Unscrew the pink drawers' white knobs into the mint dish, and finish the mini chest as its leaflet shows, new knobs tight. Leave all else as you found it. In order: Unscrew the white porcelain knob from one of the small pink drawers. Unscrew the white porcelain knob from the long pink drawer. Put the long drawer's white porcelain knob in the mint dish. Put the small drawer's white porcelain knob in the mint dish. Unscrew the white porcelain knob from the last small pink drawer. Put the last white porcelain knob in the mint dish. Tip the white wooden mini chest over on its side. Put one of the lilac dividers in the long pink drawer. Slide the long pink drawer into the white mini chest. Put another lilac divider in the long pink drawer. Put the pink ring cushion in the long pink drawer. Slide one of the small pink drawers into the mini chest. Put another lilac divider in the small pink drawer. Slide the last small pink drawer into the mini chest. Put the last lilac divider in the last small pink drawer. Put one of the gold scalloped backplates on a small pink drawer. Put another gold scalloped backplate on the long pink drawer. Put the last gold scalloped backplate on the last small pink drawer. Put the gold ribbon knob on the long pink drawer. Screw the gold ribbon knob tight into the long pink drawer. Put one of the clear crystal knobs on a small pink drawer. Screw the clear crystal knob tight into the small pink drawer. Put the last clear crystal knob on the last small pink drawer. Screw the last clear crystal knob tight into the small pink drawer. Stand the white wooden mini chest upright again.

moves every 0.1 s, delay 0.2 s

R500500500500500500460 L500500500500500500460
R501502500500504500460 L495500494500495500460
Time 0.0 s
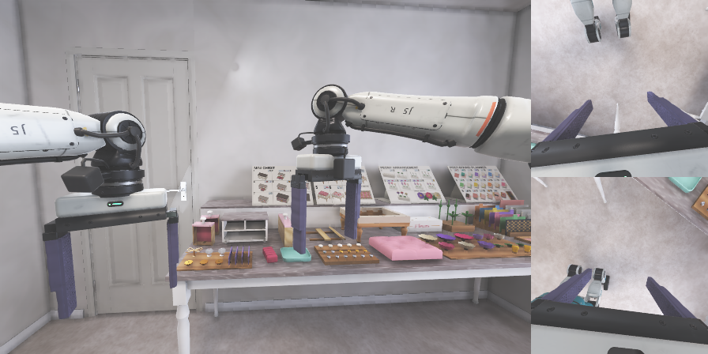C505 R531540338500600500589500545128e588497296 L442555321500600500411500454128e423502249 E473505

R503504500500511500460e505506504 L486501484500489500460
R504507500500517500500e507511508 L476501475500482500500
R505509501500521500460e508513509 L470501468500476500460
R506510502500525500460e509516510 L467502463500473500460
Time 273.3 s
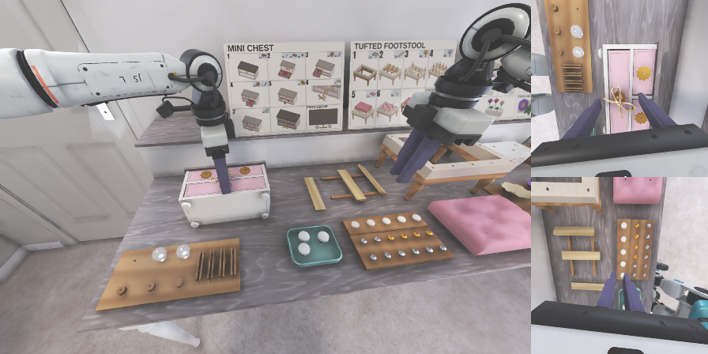C542 R580572331500600500500500400017e622527272 L471586342500600500465500594086e413515294 E500542

L500500500500501500460
L500500500500501500460
L500500500500500500460
L500500500500500500460
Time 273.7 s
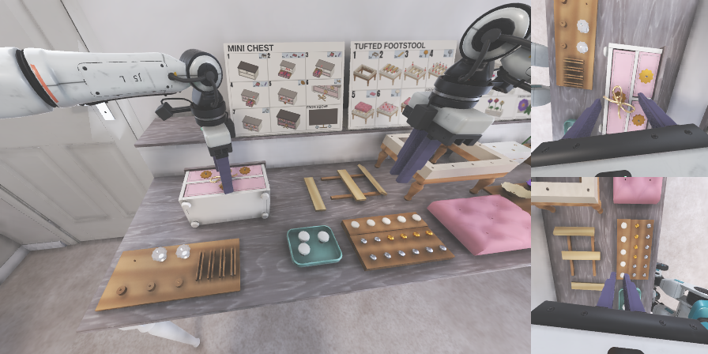C542 R580572331500600500500500400017e622527272 L471586342500600501460499592086e413515294 E500542

L500500500500500500460
L500500500500500500460
L500500500500500500460
L500500500500500500460
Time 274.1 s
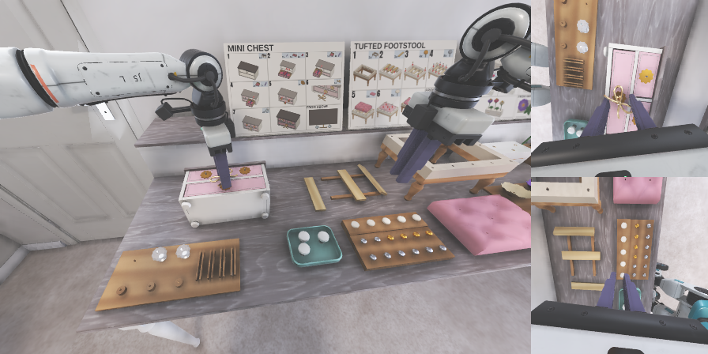C542 R580572331500600500500500400017e622527272 L471586342500600501460500592046e413515294 E500542

L500500500500500500472
hold
L500500500500502500500
L500500500500519500500
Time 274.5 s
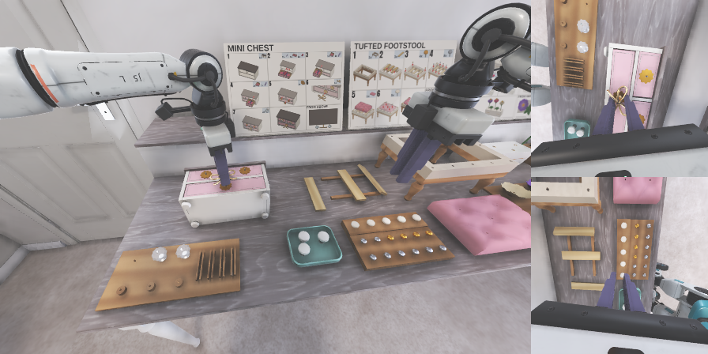C542 R580572331500600500500500400017e622527272 L471586342500600500460500592021e413515294 E500542

L500500500500540500500
L500500500500551500500
L500500500500554500500
L500500500500554500500
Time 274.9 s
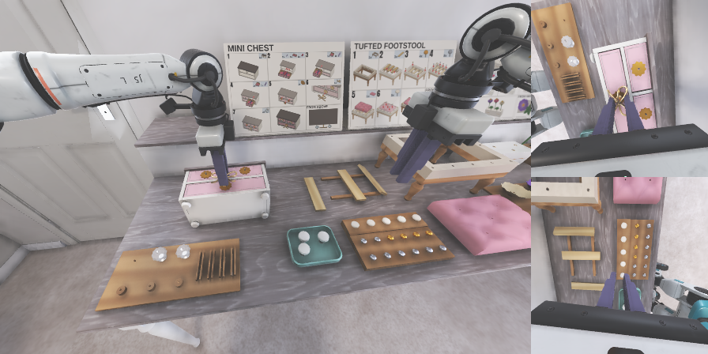C542 R580572331500600500500500400017e622527272 L471586342500600500500500600021e413516294 E500542

L500500500500553500500
L500500500500554500500e499502500
L499500500500554500500
L499500500500554499500
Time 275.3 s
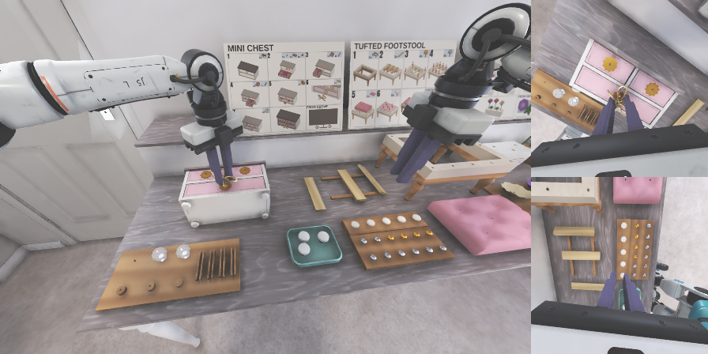C542 R580572331500600500500500400017e622527272 L471586342500600500574500567021e413519295 E500542

L500500500500554499500
L500500500501554500500
L500500500500554500500
L500500501500553499500
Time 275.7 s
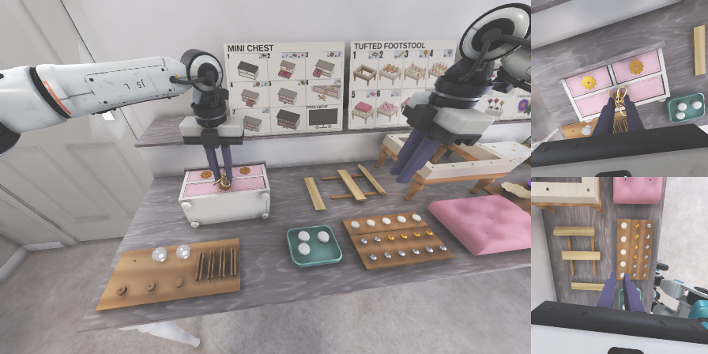C542 R580572331500600500500500400017e622527272 L471586342500600500599500490021e412521296 E500542

L500500500500553499500
L500500500500554500500
L501500501500554500500
L501500501500554499500e501501501
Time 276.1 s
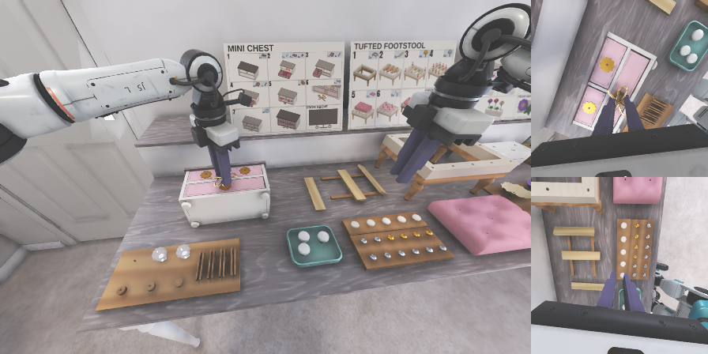C542 R580572331500600500500500400017e622527272 L471586342500600500560500420021e412523296 E500542

L501500501500554500500
L500500501500554500500
L500500501500554500500
L500500501500554500500
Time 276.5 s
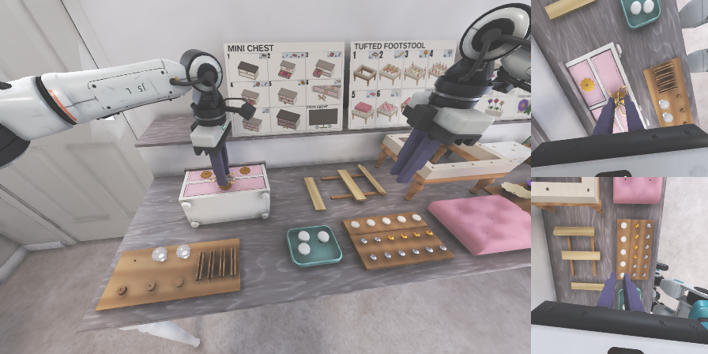C542 R580572331500600500500500400017e622527272 L471586342500600500481500402021e412524296 E500542

L501499501500554500500
L501499500500554500500
L501500500501554500500
L500500500501554500500
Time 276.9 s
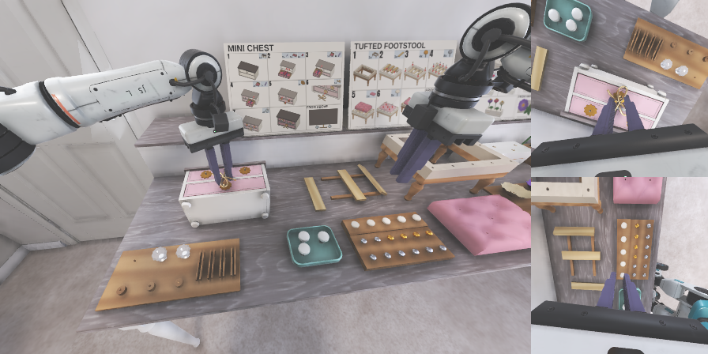C542 R580572331500600500500500400017e622527272 L471586342500600500414500449021e412526297 E500542

L500499500500553500500
L500499500500553501500e501499500
L500499500500553501500
L500499500500536500500
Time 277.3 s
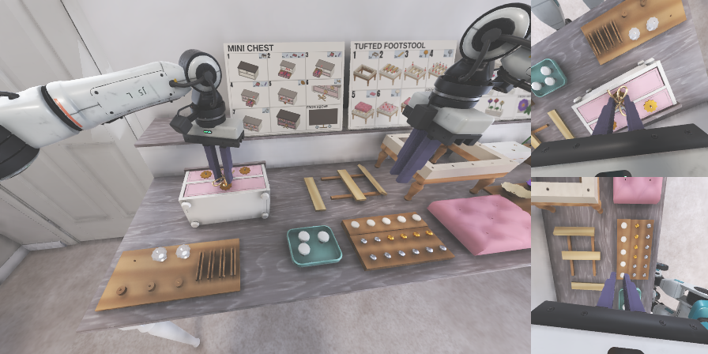C542 R580572331500600500500500400017e622527272 L471586342500600500404500528021e411528297 E500542

L500500500500513500500
hold
hold
L500499500500500500540
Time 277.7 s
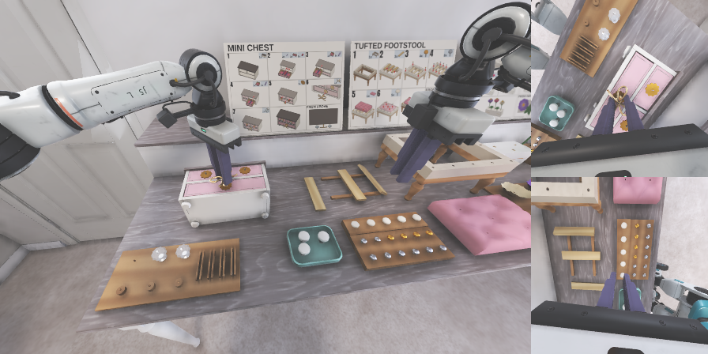C542 R580572331500600500500500400017e622527272 L471586342500600500424500565021e412528297 E500542

L500499500500500500540
L500499500500500500540
L500499500500500500540
L500499500500500500540
L500500500500500500540
L500501500500500500525
hold
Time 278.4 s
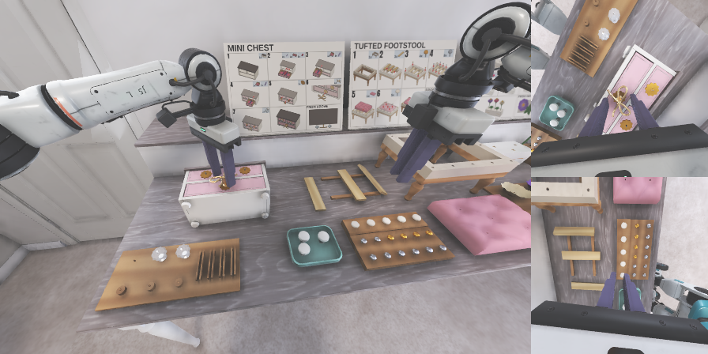C542 R580572331500600500500500400017e622527272 L471585343501600500424500566061e412528297 E500542

hold
hold
L500500500500491500500
L500500500500470500500
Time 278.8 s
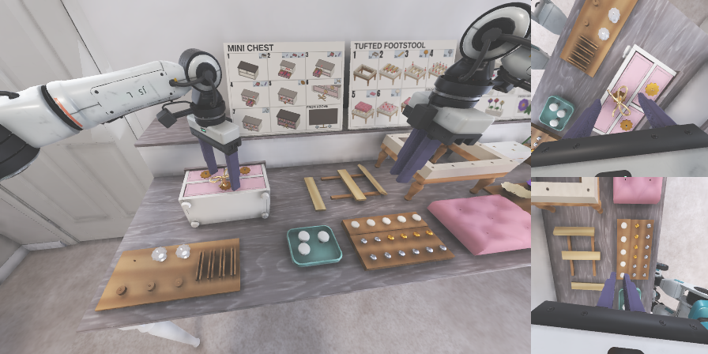C542 R580572331500600500500500400017e622527272 L471585342501600500424500566086e412528297 E500542

L500500500500453500500
L500500500500447500500
L500499500500446500500
L500499500499446500500e500495499
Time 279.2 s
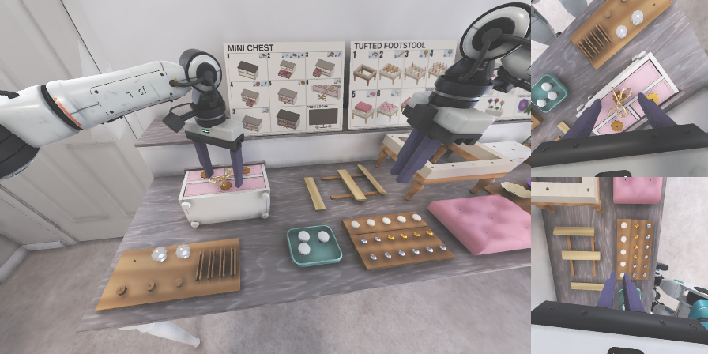C542 R580572331500600500500500400017e622527272 L471586342500600500404500530086e411528297 E500542

L500500500499446500500
L501500500500446500500
L500500500500446500500
L500500500500446500500
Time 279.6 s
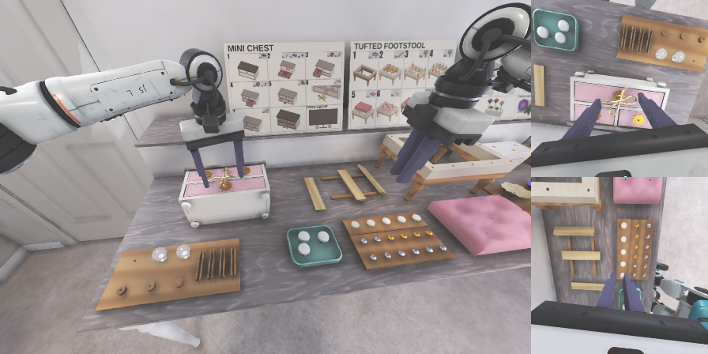C542 R580572331500600500500500400017e622527272 L471586343500600500414500449086e412526297 E500542

L500500500500446500500e500495499
L500500500500447500500
L500500500501447500500
L500501500500446500500
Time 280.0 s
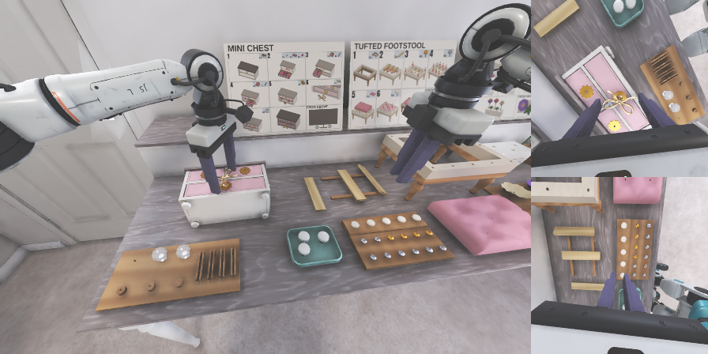C542 R580572331500600500500500400017e622527272 L471586342500600500480500402086e412525296 E500542

L500500500500446499500
L500499500500446500500
L499500500500446500500e499493498
L500500500500446500500
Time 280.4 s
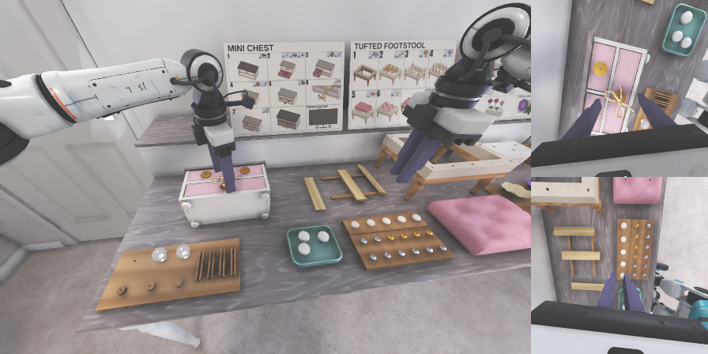C542 R580572331500600500500500400017e622527272 L471586342500600500559500419086e412524296 E500542

L500500500500446500500
L500500500500447500500
L500499500500447500500
L500500500500446500500
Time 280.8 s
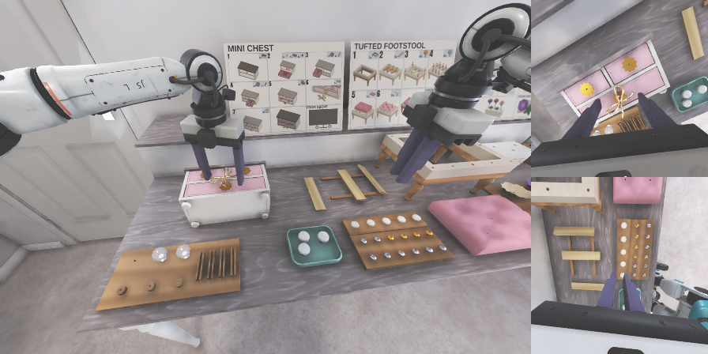C542 R580572331500600500500500400017e622527272 L471586342500600500600500490086e412521296 E500542

L500500500500446500500
L500500500500446500500
L500500500500446500500e502491498
L500500499500446500500
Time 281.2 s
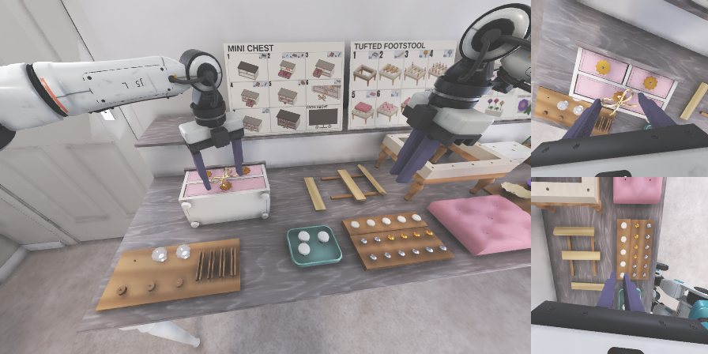C542 R580572331500600500500500400017e622527272 L471586342500600500574500567086e412520295 E500542

L500500500500446500500
L500500500500447500500
L500500500500455500500
L501500500500476500500
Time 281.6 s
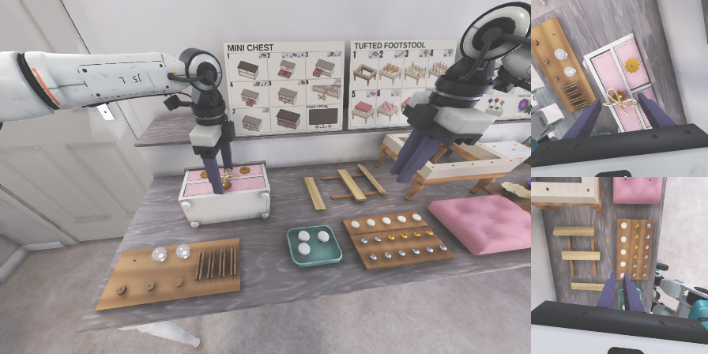C542 R580572331500600500500500400017e622527272 L471585342500600500500500600086e413516294 E500542

hold
L500500500
L500500500499500500460
L500500500499500500460
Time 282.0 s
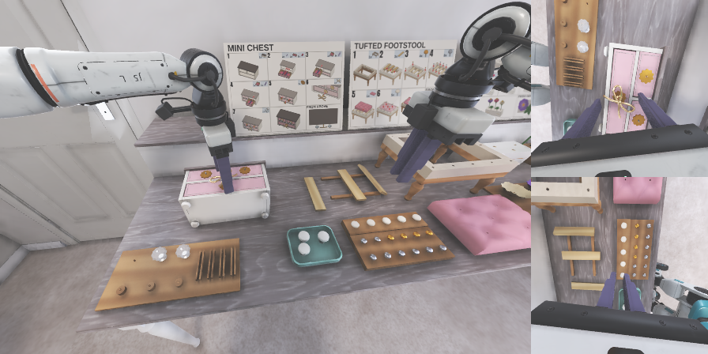C542 R580572331500600500500500400017e622527272 L471585342500600501459499591086e413515294 E500542

L500500500500501500460
hold
L500500500500500500460
L500500500500500500460
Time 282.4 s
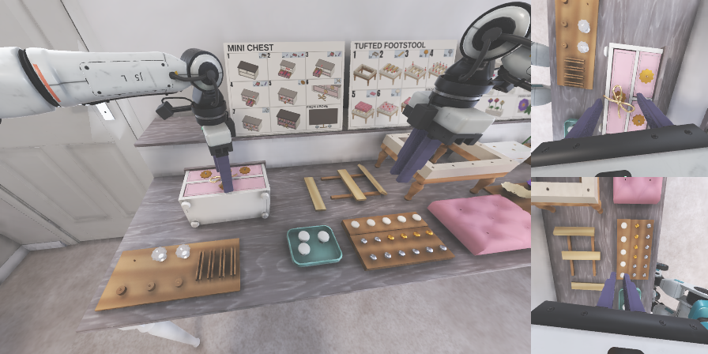C542 R580572331500600500500500400017e622527272 L471585342500600500460500592069e413515294 E500542

L500500500500500500460
L500500500500500500460
L500500500500500500460
L500500500500500500490
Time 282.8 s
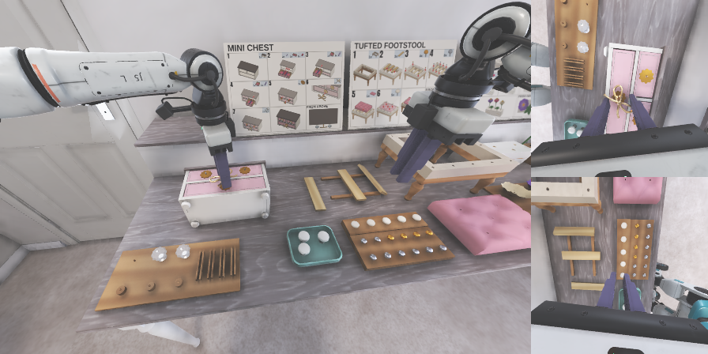C542 R580572331500600500500500400017e622527272 L471585342500600500460500592046e413515294 E500542

L500500500500500500490
L500500500500500500490
L500500500500508500490
L500500500501530500500
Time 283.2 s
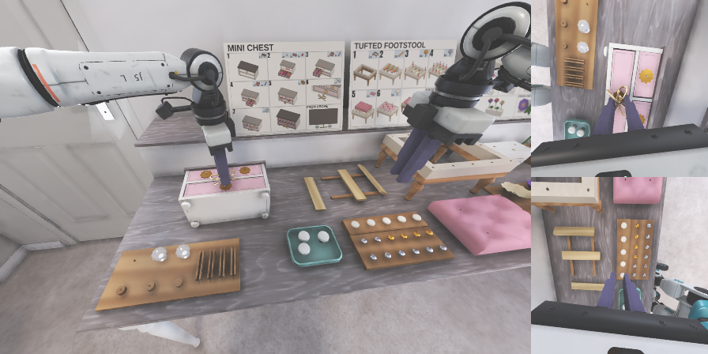C542 R580572331500600500500500400017e622527272 L471585342500600500460500592021e413515294 E500542

L500500500501547500500
L499500500500553500500
L499500500500554500500
L500500500500554500500
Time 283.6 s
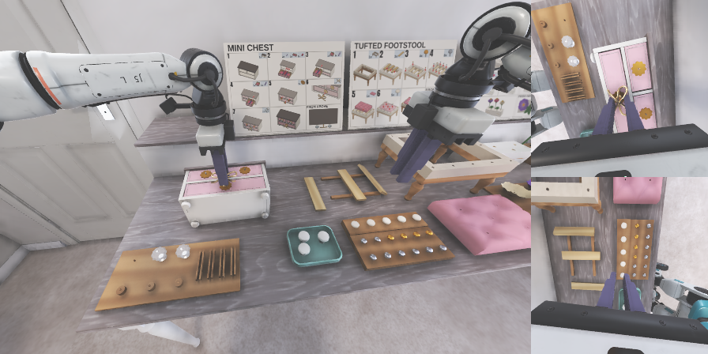C542 R580572331500600500500500400017e622527272 L471585342500600500500500600021e413516295 E500542

L500500500500554500500
L500500500500553499500e498502500
L500500500500553499500
L500500500500554500500
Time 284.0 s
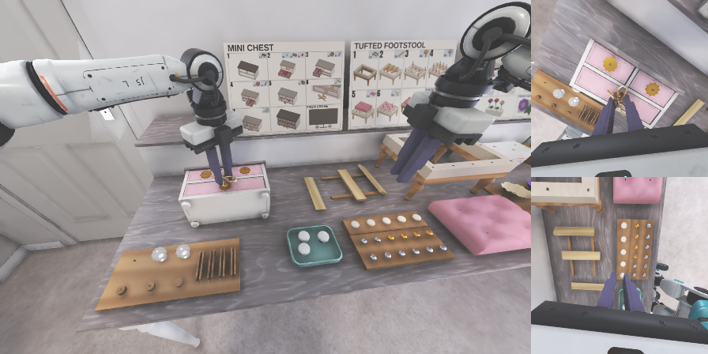C542 R580572331500600500500500400017e622527272 L471585342500600500574500567021e412519295 E500542

L500500500500554500500
L500500500500554499500
L500500500500554499500
L500500501500554500500
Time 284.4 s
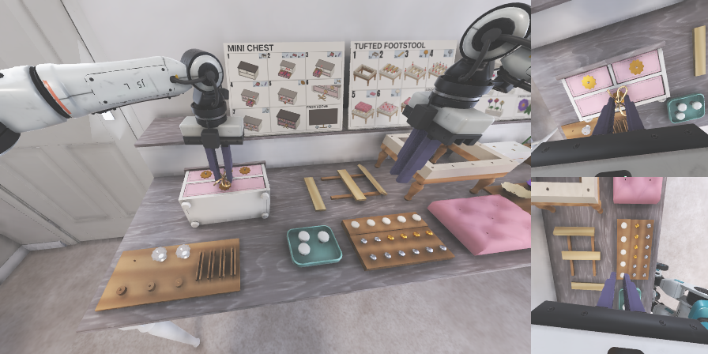C542 R580572331500600500500500400017e622527272 L471586342499600500600501491021e412521296 E500542

L500500500500554500500
L500500500500554499500
L500500501500554500500
L501500501500554500500e500501500
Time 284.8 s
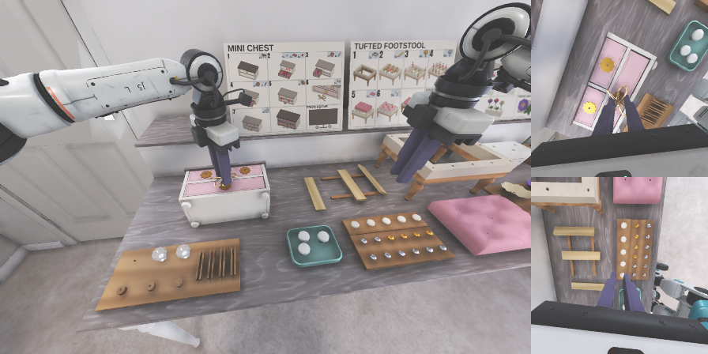C542 R580572331500600500500500400017e622527272 L471586342500600500560500420021e412523296 E500542

L501500501500554500500
L501500501500554500500
L501500501500554500500
L501500501500554500500
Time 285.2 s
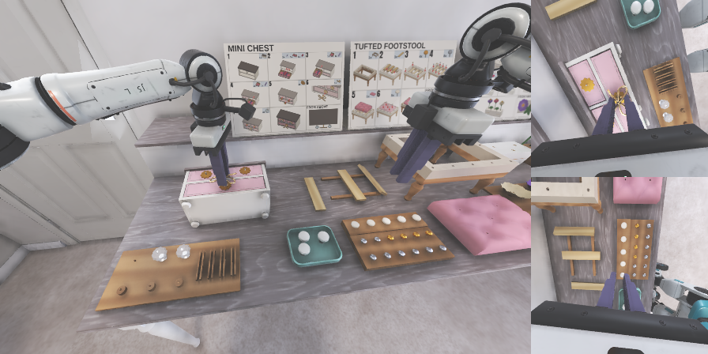C542 R580572331500600500500500400017e622527272 L471586342500600500481500402021e412525296 E500542

L500500501500554500500
L500500500500554500500
L500499500500553500500
L501499500500553500500
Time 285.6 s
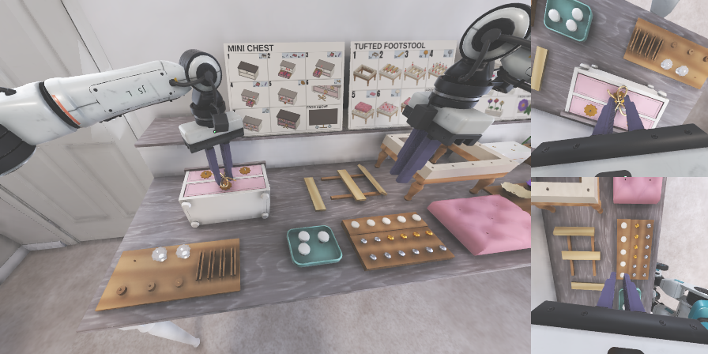C542 R580572331500600500500500400017e622527272 L471586342501600500414500449021e411527297 E500542

L501499500501554501500e501499500
L500499500501554500500
L500500500500545500500
L500500500500524501500
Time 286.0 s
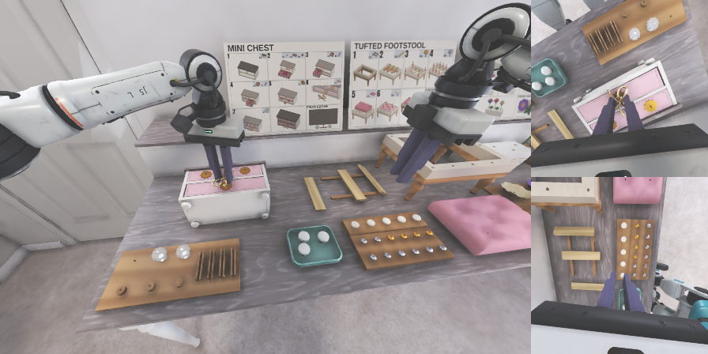C542 R580572331500600500500500400017e622527272 L471586342500600500404500529021e412528297 E500542

L500499500500507500500
L500500500500501500500
hold
L500499500500500500540
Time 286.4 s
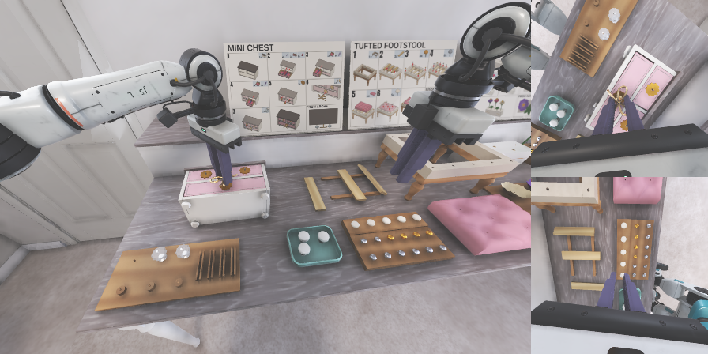C542 R580572331500600500500500400017e622527272 L471585342500600500424500566021e412528297 E500542

L500499500500500500540
L500499500500500500540
L500500499500500500540
L500501500500500500537
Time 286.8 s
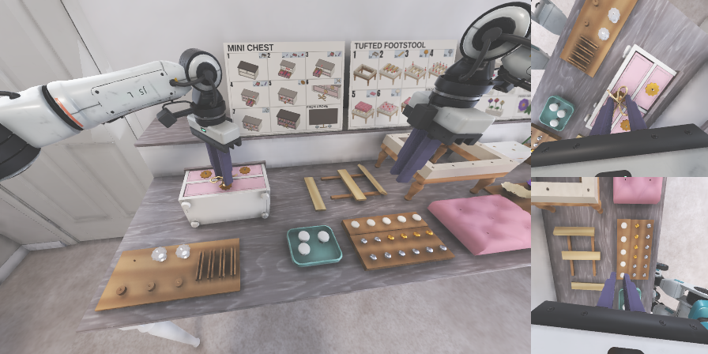C542 R580572331500600500500500400017e622527272 L471585342500600500425500566038e412528297 E500542

hold
L500500500
hold
L500500499500499500500
